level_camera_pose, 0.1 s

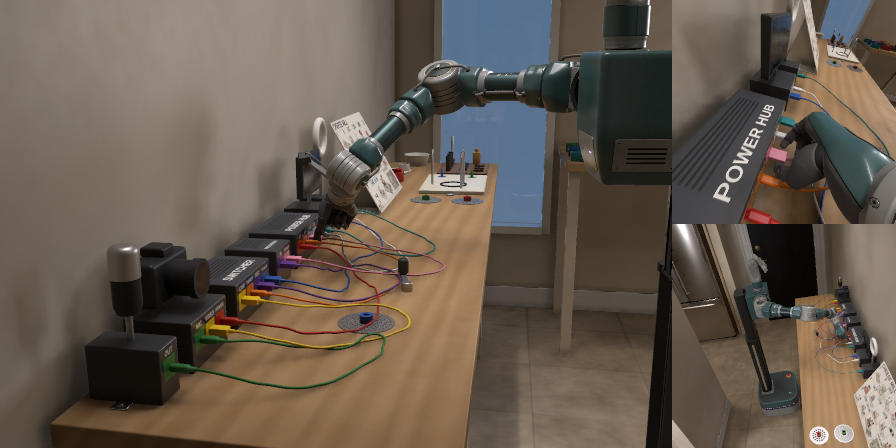R -47 396 1612, -44 88 16, 28 -3 96, 12, tips 12 29 123, 15 68 125, 7 44 64, -10 42 57, -22 41 52. Base. Camera 454, 0 23 97, 100 2 0
R488599653456588516528497596012t500500500i500500500m500500500r500500500l500500500 B500500500

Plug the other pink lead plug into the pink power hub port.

R491596652456589516529497596017t501496501i500501500m499499508r500499506l501499504
